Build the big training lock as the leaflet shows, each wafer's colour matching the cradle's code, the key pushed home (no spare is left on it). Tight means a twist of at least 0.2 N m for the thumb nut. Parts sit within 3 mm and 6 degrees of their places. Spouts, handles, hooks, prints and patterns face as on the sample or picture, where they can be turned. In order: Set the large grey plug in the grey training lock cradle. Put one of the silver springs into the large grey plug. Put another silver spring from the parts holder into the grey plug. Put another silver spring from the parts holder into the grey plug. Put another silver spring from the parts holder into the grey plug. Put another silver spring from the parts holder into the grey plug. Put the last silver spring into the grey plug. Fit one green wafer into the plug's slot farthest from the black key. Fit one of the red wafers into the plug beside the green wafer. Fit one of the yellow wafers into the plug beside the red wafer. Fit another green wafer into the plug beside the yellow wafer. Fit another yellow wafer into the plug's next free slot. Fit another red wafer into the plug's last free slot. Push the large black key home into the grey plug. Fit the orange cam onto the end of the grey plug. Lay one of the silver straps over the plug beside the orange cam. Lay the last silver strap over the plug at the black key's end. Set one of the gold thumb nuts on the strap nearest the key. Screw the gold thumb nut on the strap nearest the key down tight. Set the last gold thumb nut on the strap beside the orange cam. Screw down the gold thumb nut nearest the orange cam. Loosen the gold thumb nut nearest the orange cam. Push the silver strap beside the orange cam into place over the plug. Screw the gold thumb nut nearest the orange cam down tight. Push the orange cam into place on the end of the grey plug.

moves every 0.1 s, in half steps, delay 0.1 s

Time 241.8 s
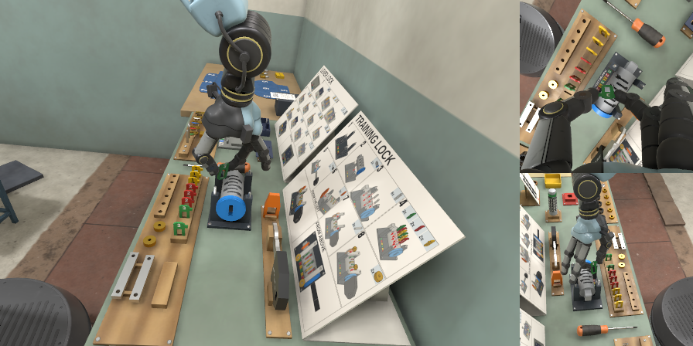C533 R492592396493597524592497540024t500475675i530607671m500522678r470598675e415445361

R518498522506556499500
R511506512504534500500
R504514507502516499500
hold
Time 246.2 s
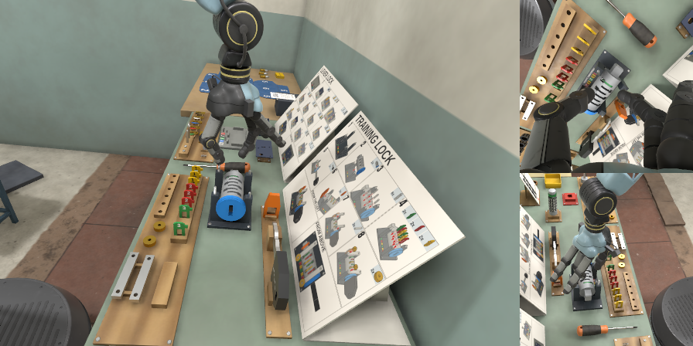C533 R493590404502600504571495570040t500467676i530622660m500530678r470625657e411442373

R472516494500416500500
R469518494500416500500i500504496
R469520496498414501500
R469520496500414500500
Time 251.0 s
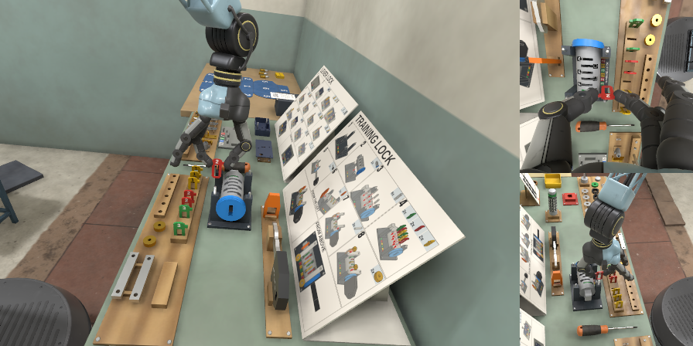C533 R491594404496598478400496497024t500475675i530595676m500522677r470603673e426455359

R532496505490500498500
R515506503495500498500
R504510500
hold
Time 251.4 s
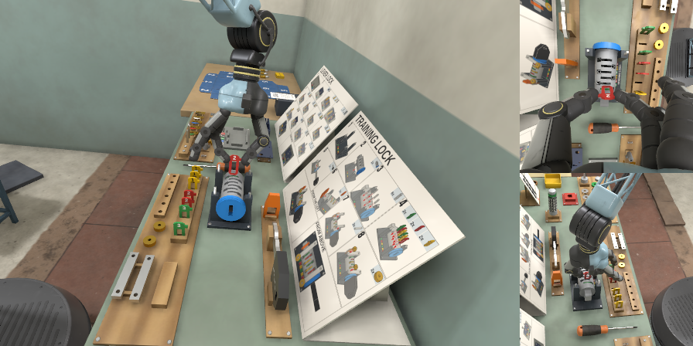C533 R497593405497596472400496497024t500475675i530595676m500522677r470603673e428459363

hold
hold
hold
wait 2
R502504499
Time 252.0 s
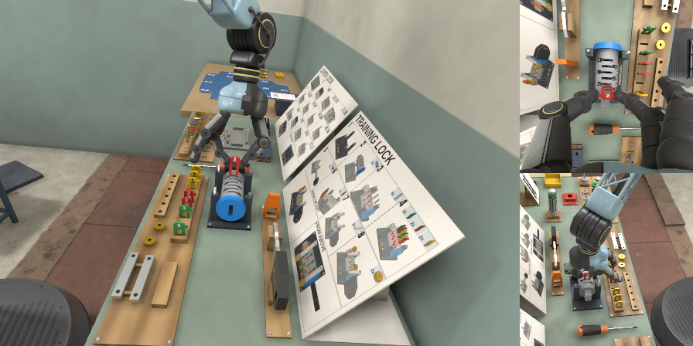C533 R497593405497596472400496497024t500475675i530595676m500522677r470604673e428458363

R504508498498502501500
R502508499
R500506500
R499504498
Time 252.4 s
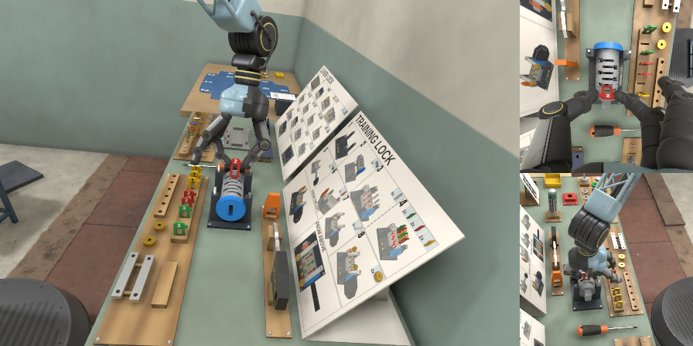C533 R497595405497596471400496498024t500475675i530595676m500522677r470604673e429460364

hold
R499502498
hold
hold
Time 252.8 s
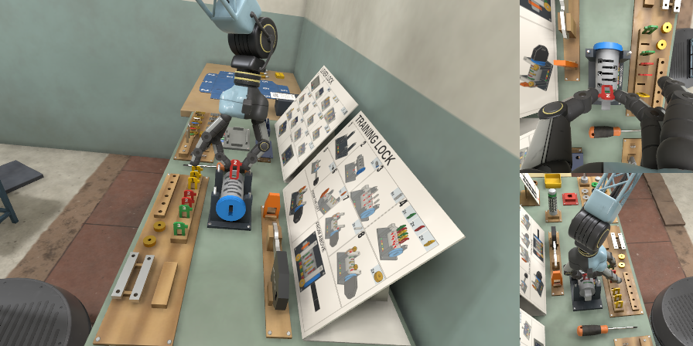C533 R497595405497596471400496498024t500475675i530595676m500522677r470604673e429460364

hold
R501500493513500500500
R500500487526500502500
R500498479530500502500
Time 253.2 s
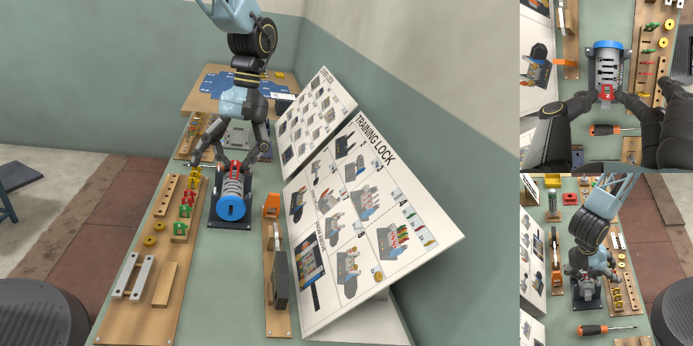C533 R497596404496598480400496498024t500475675i530595676m500522677r470604673e428459358

R501502481528500501500t500508497i500500501m500489496r500503498
R501508486523500501500t500503499i500500501m500496499r500501499
R501514488519500501500t500499500i500499500m500501500r500501500
R500522496512500501500i500499500
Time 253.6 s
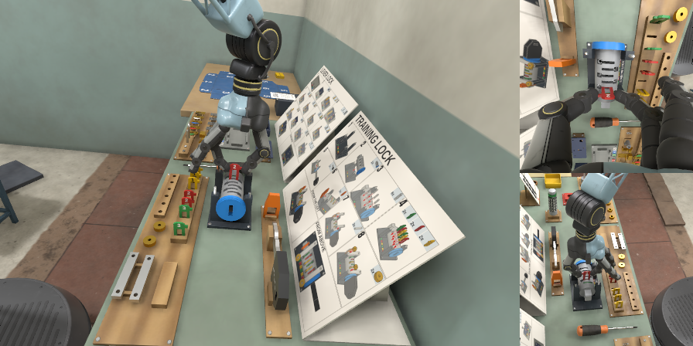C533 R497597401495600497400495497026t500474675i530595676m500523678r470601675e428459345

R500528500t500499500i500500499
R501524502t500499500m500500499r500501499
R500516500t500496500i500504498m500503500r500502499
R499506498m500504500r500503498
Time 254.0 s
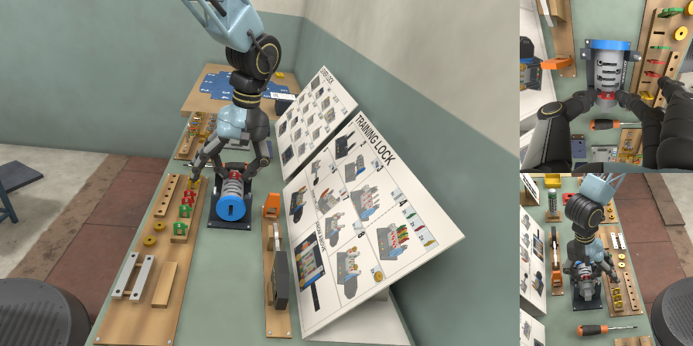C533 R497602401495600499400495497029t500472676i530595675m500525677r470604673e430462344

Ri500505498r500504498
Rt500499500i500513493r500509494
Ri500516491r500516489
R500496500i500516490r500513490
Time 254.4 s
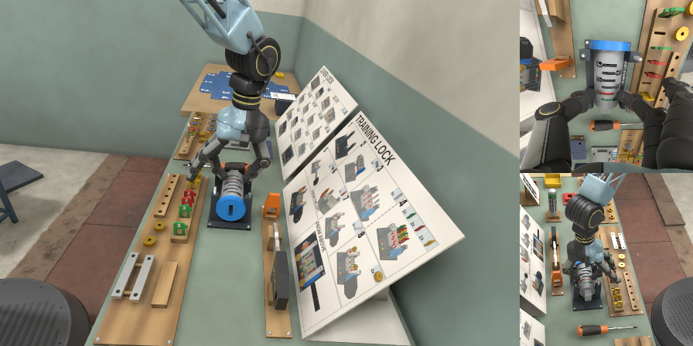C533 R497602401495600499400495497035t500469676i530608669m500528678r470612668e430462344

R500486500i500513491r500506495
R498472501t500498500i500511492m500503500r500508493
R495462503i500508494
R489464508
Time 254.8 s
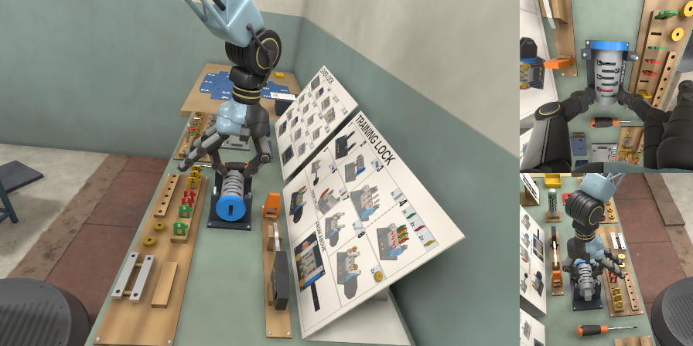C533 R497597401495600499400495497038t500468676i530623658m500530678r470622659e427459344

R473484521
R454506536
R434522551r500501499
R423526559502500499500
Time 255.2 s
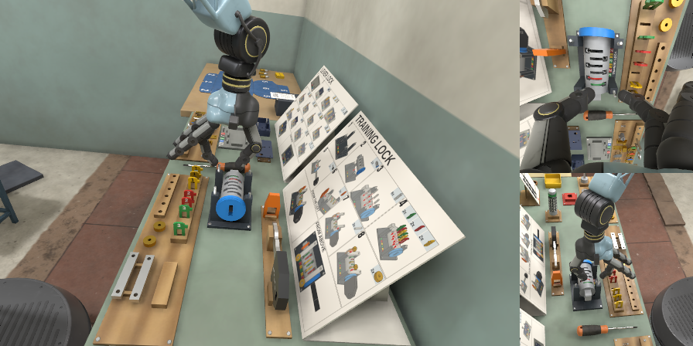C533 R487597409495600499400495497040t500468676i530624657m500531678r470624657e425455348

R421526560
R428526557
R446526543
R465524528
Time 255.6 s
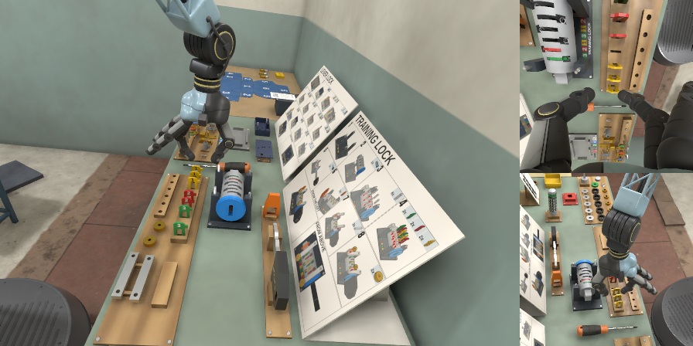C533 R472603421496600500400496497040t500468676i530624657m500531678r470625657e423452356

R483526511
R496528505
R500518500
R501506497
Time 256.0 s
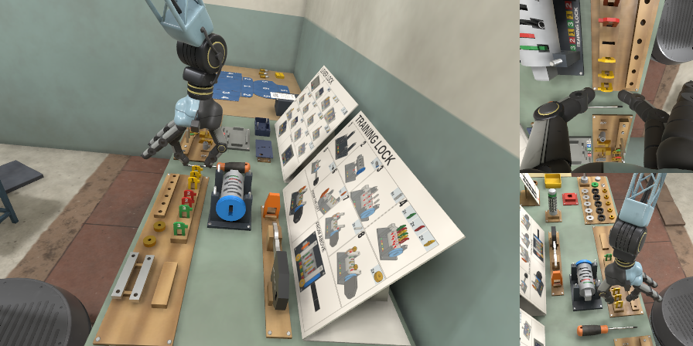C533 R470608422496600500400496497040t500468676i530624657m500531678r470625657e425455358

hold
R500500500
hold
hold
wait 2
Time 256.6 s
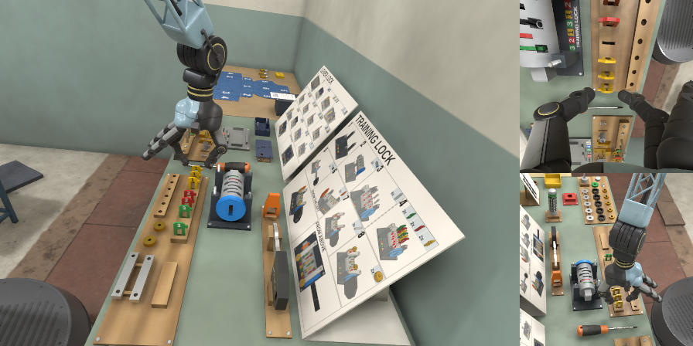C533 R470608422496600500400496497040t500468676i530624657m500531678r470625657e425455358

R500508500
R499518498
R500522500
R500520500t500501500m500499500
R500512500t500505500m500496500
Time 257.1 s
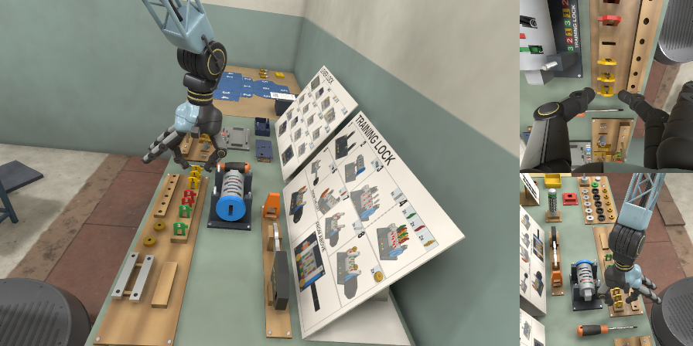C533 R470612422496600500400496497040t500468676i530624657m500531678r470625657e427457359

R500506500t500508500m500492500
Rt500504500m500491500
Rt500504500m500496500
Rt500500501m500501500
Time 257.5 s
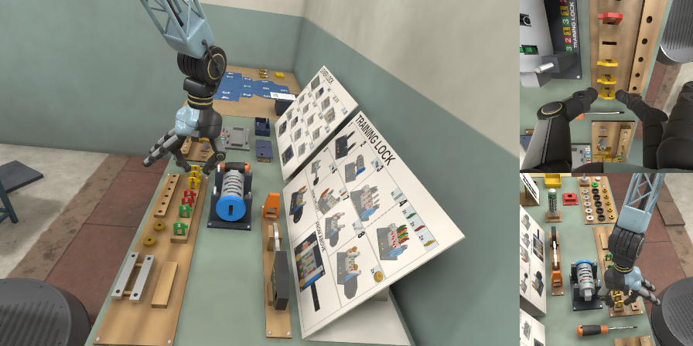C533 R470613422496600500400496497028t500473676i530624657m500524678r470625657e427458360

Rt500505499i500499501m500495498r500498502
Rt500509497i500495504m500487496r500494505
Rt500511496i500491507m500483494r500493506
R500496500i500492507r500492506
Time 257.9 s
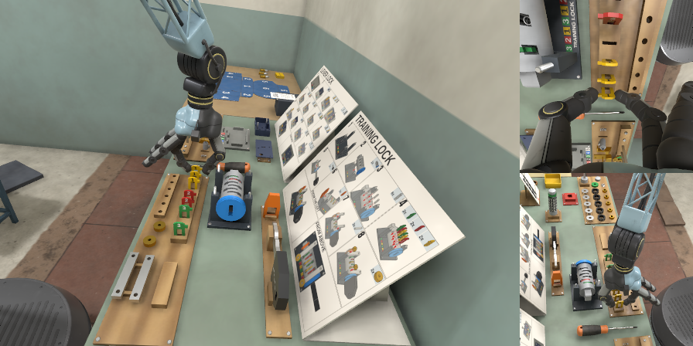C533 R470613422496600500400496497025t500475676i530621660m500523677r470621660e427458360

R500482500t500511496i500492506m500484494r500492506
R499466498i500492506r500492506
R499466498500504500500i500492505r500492505
R500474500497514499500i500492505r500492505
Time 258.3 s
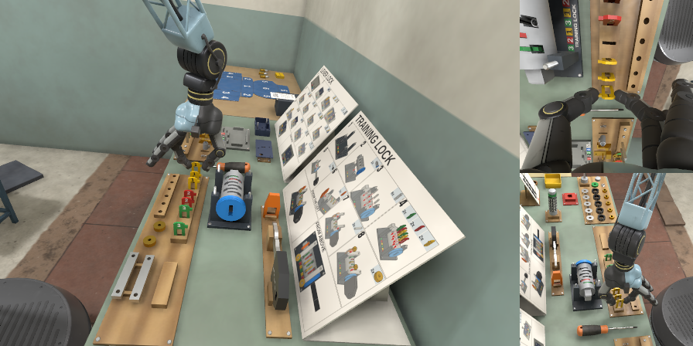C533 R470608422496600500400496497024t500475675i530611668m500523677r470612667e425454358

R502472499496534500500i500493504r500492505
R504464495496552500500t500510497i500493504r500492505
R515460485495568503500i500494503r500492505
R526464472493580504500i500495503r500493504
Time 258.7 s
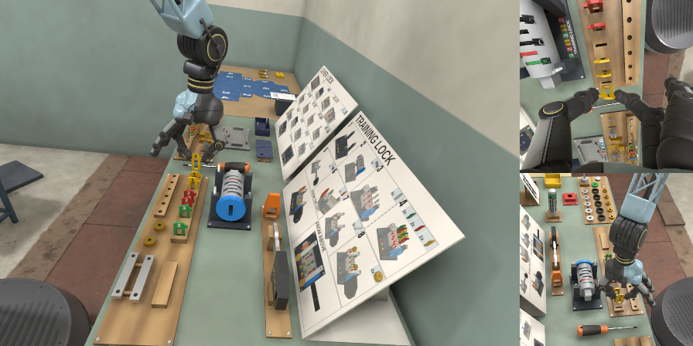C533 R471602421496600498404496527024t500475675i530602673m500523677r470602673e420449362

R532468467493584504500
R533470464494586506500i500496501
R537470462495584507500i500499500
R538470461497584506500i500499500
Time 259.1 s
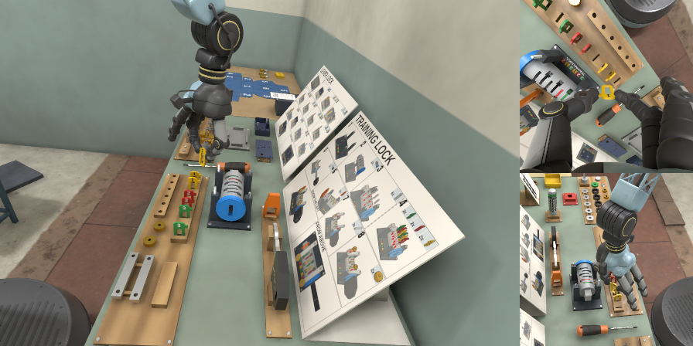C533 R478594414491600498440496580024t500475675i530597676m500523677r470597676e417447363

R536470461497584506500i500498501
R534470462498584508500
R536472461500584509500
R536472461502584508500
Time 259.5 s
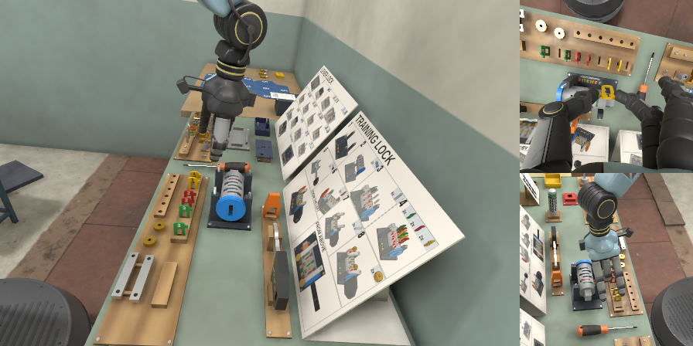C533 R486588405485599504501496600024t500475675i530595676m500523677r470597676e416446362

R533470460502586508500
R534470462502586508500
R530480463504584507500
R524494469505584504500
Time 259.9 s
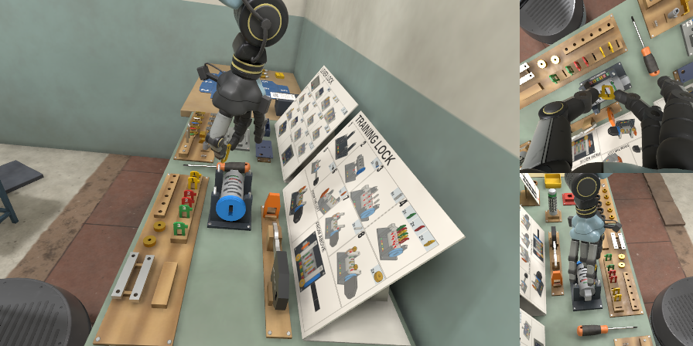C533 R493582397486598515562497578024t500475675i530595676m500523677r470597676e414444359

R514518479506584503500
R506538490508582502500
R501544497507572501500
R497540499505560502500
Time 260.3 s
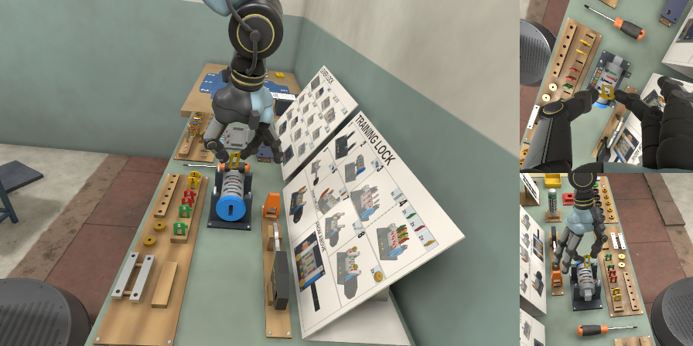C533 R496587393496596526596497527024t500475675i530595676m500523677r470597676e414443358

R497534499504538500500
R497526499502518499500
R499514498
hold
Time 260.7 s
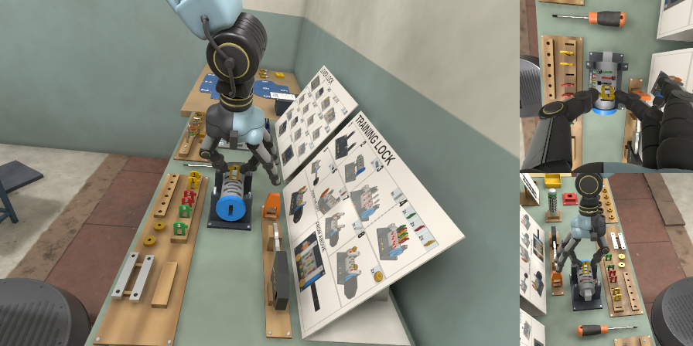C533 R496593393503596528600497502024t500475675i530595676m500523677r470597676e415444359

hold
hold
hold
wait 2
R499504503499500498500
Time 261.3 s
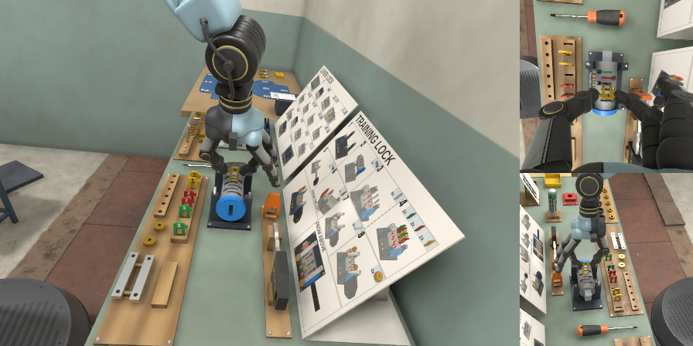C533 R496593393503596528600496502024t500475675i530595676m500523677r470597676e415444359

R497508504501500497500
R496508502
R498506501
R499504503
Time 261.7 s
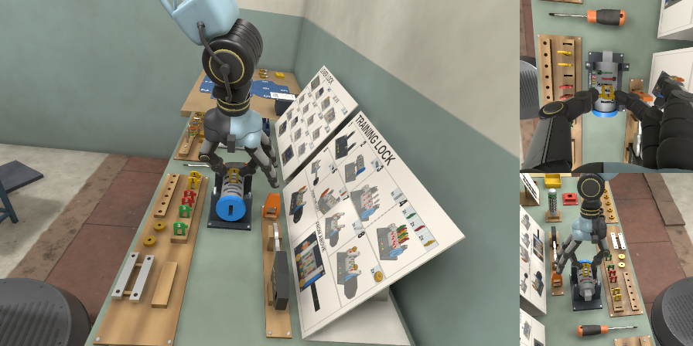C533 R496595394504596529600495502024t500475675i530595676m500523677r470597676e415445358

hold
R500502500
hold
R500500500
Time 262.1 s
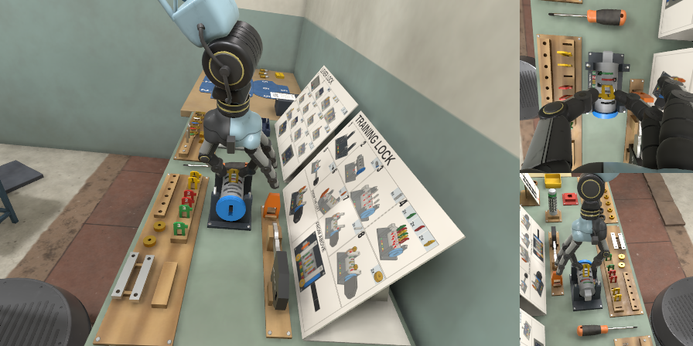C533 R496596394504596529600495502024t500475675i530595676m500523677r470597676e415445358

hold
hold
hold
R499500507487500500500e495496532
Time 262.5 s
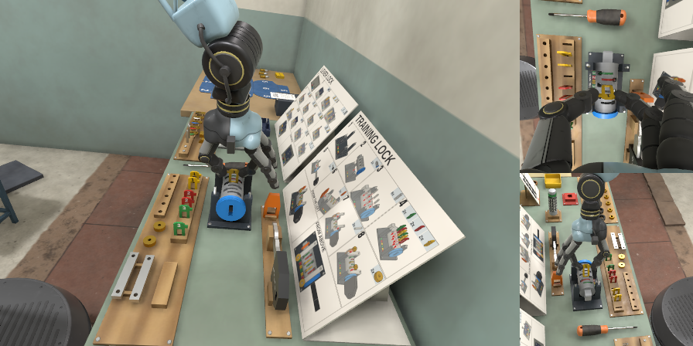C533 R496595394504596529600495502024t500475675i530595676m500523677r470597676e415445358

R499500514474500498500e490494562
R498500522470500498500e488496579
R500502516472500499500t500508498m500487496e489500585
R502508512475500500500t500503499m500496499e493506576
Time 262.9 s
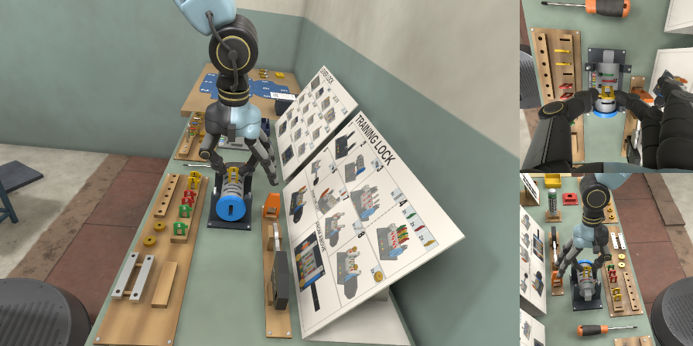C533 R496596397504599510600495503024t500475675i530595676m500523677r470597676e413444373

R499512512479500500500t500499500m500501500e496510561
R500520504
R500526500t500499500
R500524500499500498500t500499500m500500499
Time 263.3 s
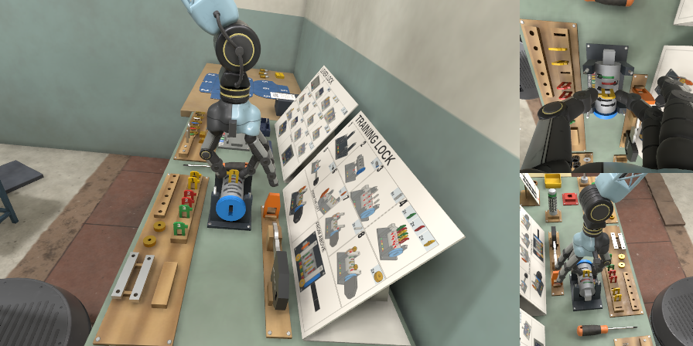C533 R496600398505600501600495503028t500474676i530595676m500525678r470597676e414447381

R498516501t500497500m500502500
Rm500503500
Rm500502500
R502500499t500498500i500514492r500514492
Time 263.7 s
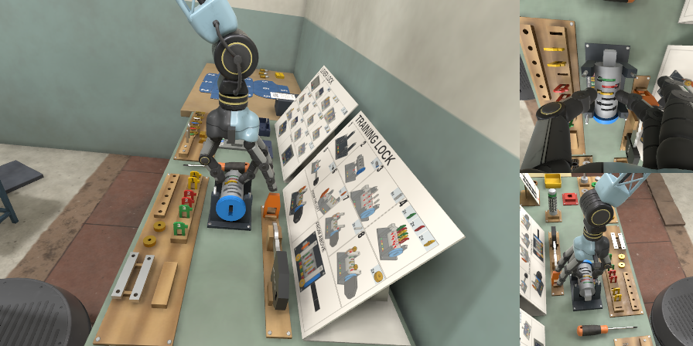C533 R496602398505600501600495503033t500471676i530595676m500527677r470597676e415448382

Ri500517491m500501501r500517490
R500498500i500520488r500516490
R500488500500498500500i500516489m500501501r500514490
R500476500500492500500t500498500i500512490m500502500r500512491
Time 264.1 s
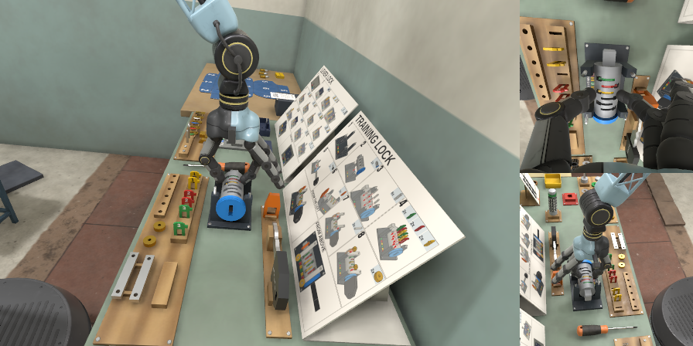C533 R496600398505600501600495505035t500470676i530618663m500528678r470618663e415447381

R500468500500474500500i500508493m500503500r500509493
R499464498498454501500t500498500m500502500
R499458498498434501500i500503498
R498454496500420500500
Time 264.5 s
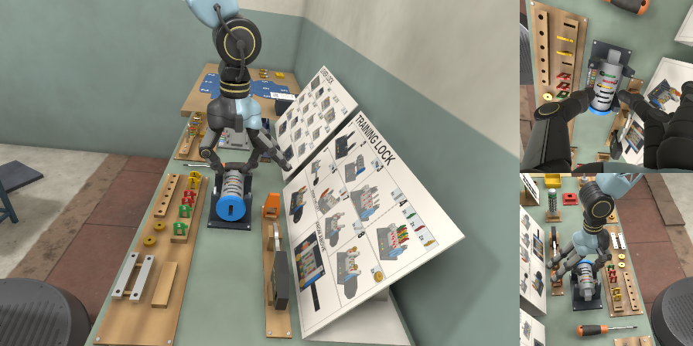C533 R496593398505600502593495536039t500468676i530624657m500530678r470624658e412443375

R492466489501414502500r500501499
R487482480501414502500
R480504470498414501500
R473518462500414500500
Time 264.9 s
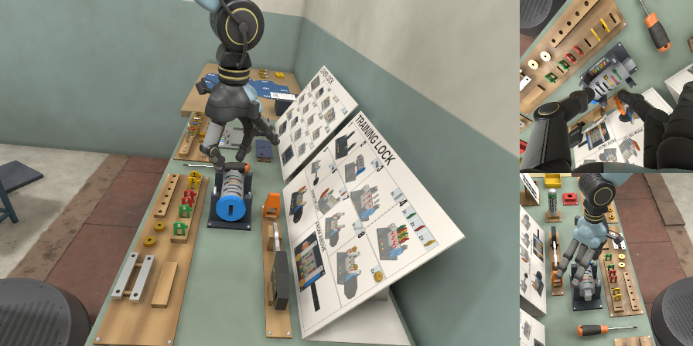C533 R493589394502600504552496586039t500468676i530625657m500530678r470624657e411441363

R472524460500414500500
R471526459498412501500
R470526461498412501500
R470524461500414500500
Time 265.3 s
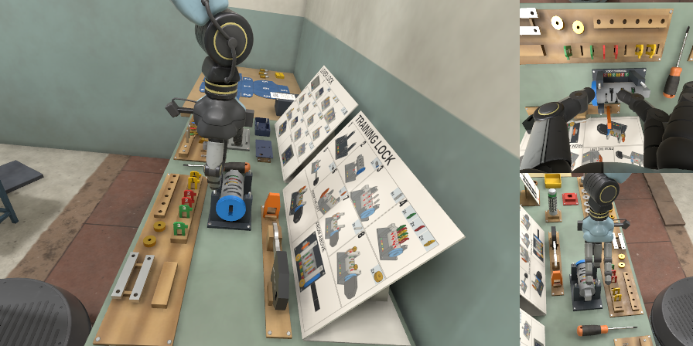C533 R486595386500600504487496599039t500468676i530625657m500530678r470625657e412442350

R471524459500414500500
R471524459500414500500
R470526461499414503500
R472524460498414501500
